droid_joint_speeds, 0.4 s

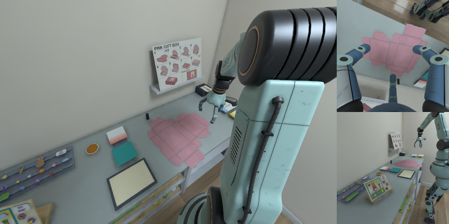R joints 45 13 108 6 54 -129, 321 -310 291, 3 -1 -100, 17 99 0, 103, tips 0 -63 147, 50 29 147, -50 29 147. Torso joints 312. Base. Camera 38 164 769, 60 -41 -68, -56 -83 0

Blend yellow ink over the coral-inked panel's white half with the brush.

[-0.50, 0.34, -0.21, -0.02, -0.23, 0.78, 0.49, 0.000, 0.026, 0.000, -0.030, -0.017, 0.000, 0.030, -0.017, 0.000, 0.000, 0.000, 0.000, 0.000]
